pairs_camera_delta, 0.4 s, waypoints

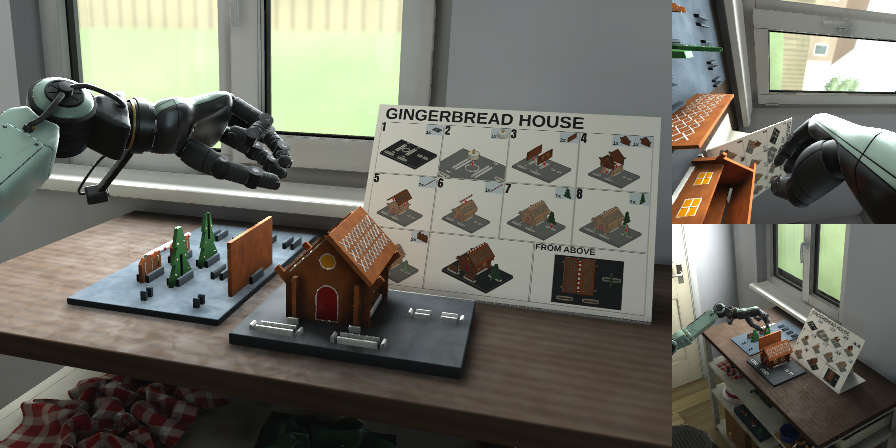R -84 -69 843, 87 48 9, 26 -61 75, 16, tips 19 38 148, 30 74 150, 8 73 150, -13 48 79. Base. Camera 351, 2 -96 -26

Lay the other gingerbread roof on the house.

position x=-21 y=+10 z=-2 rotation rx=-8.6 ry=-24.1 rz=-8.6 thumb thumb_x=+0 thumb_y=+0 thumb_z=+0 ring ring_x=+0 ring_y=+0 ring_z=-1 | base forward=+0 left=+0 turn_left=+0.0
